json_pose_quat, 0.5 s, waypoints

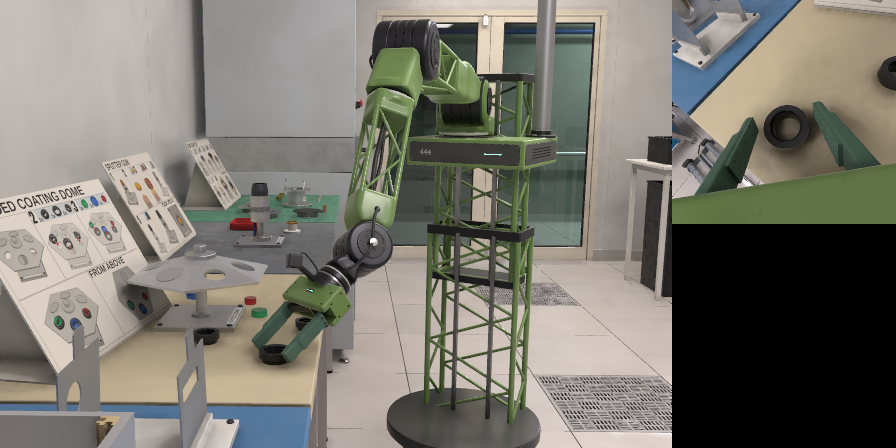R 1196 149 22, 78 -24 -57, -29 -96 0, 73. Base. Camera 2095 843 417, -83 -53 -16, -54 84 0
{"arm": {"position": [1.196, 0.149, 0.022], "rotation": [0.067, 0.878, -0.129, 0.456], "gripper": 0.073}, "base": [0.000, 0.000, 0.000]}

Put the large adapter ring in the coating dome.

{"arm": {"gripper": 0.031}}
